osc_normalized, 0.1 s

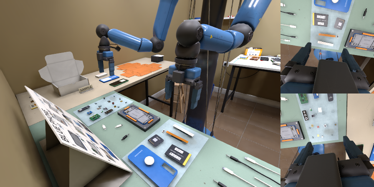R 352 -539 1001, 9 -3 -100, -31 -95 0, 94. L 540 -70 994, 7 -3 -100, -36 -93 0, 94. Base. Camera 993 -15 1252, -80 -38 -46, -41 91 -6

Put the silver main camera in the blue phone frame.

[0.038, 0.055, -0.005, -0.017, -0.027, -0.018, -1.00, 0.000, 0.000, 0.000, 0.000, 0.000, 0.000, -1.00, 0.000, 0.000, 0.000]
